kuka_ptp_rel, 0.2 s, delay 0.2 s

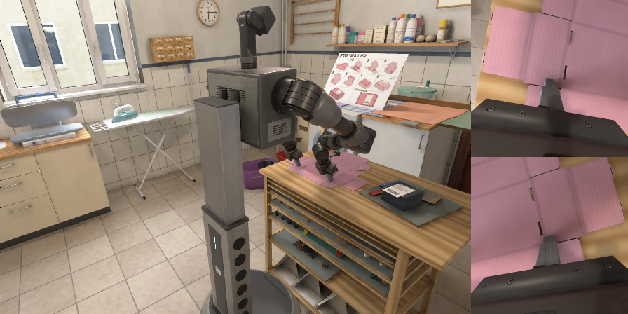R joints 56 11 -95 79 -55 -55 147, 536 -68 867, 46 -3 -89, -7 -100 0, 0. L joints 54 29 -92 89 -42 -49 123, 544 177 867, 45 -3 -89, -7 -100 0, 0. Torso joints 924. Base. Camera -639 -893 1609, 51 76 -40, 82 -58 -6

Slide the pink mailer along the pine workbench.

R: PTP_REL {A1 -3.04, A2 1.16, A3 3.10, A4 3.56, A5 -3.04, A6 -4.13, A7 1.02}
L: PTP_REL {A1 -1.29, A2 0.70, A3 -0.15, A4 3.49, A5 -0.77, A6 -3.17, A7 2.33}
